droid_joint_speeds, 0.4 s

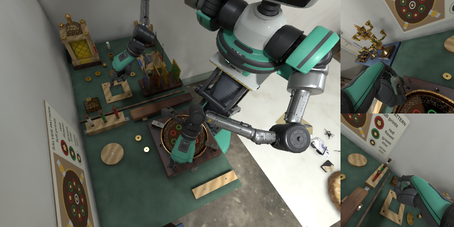R joints 124 70 -123 120 58 -69 79, 499 -295 191, -1 -1 -100, 93 -37 0, 0, tips 33 78 95, 28 110 121, 5 40 64, -10 37 58, -22 37 54. L joints 66 29 -66 96 28 -94 79, 569 103 125, 0 0 -100, -91 -41 0, 35, tips 15 -11 125, 14 -79 125, 6 -45 63, -11 -43 56, -22 -42 51. Torso joints 263. Base. Camera 755 188 805, -40 -31 -86, -71 70 8

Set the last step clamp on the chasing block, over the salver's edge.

[0.00, 0.00, 0.00, 0.00, 0.00, 0.00, 0.00, 1.00, 0.000, 0.000, 0.000, 0.000, 0.000, 0.000, 0.000, 0.000, 0.000, 0.000, 0.000, 0.000, 0.000, 0.000, 0.000, -0.03, 0.00, 0.03, -0.05, 0.05, 0.08, -0.04, 0.79, 0.000, 0.000, 0.000, 0.000, -0.003, 0.000, 0.000, 0.000, 0.000, 0.000, 0.000, 0.000, 0.000, 0.000, 0.000, 0.000, 0.000, 0.000, 0.000]
